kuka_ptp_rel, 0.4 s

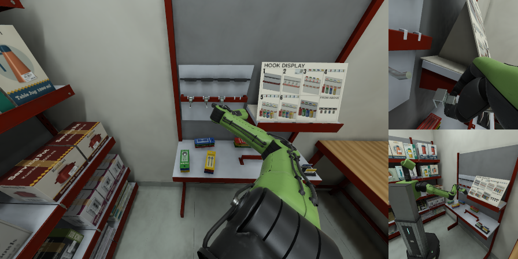R joints 8 67 92 -108 112, 380 -694 305, 11 -55 -83, -53 -74 42, 6, tips 15 32 124, 15 61 125, 7 45 62, -10 43 56. Torso joints 745. Base. Head -44 38. Camera 112 -61 733, 56 -55 -62, -70 -71 0

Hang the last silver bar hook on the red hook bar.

PTP_REL {A1 14.64, A2 0.91, A3 -4.56, A4 0.90, A5 -1.68}
GRIP(0.0)
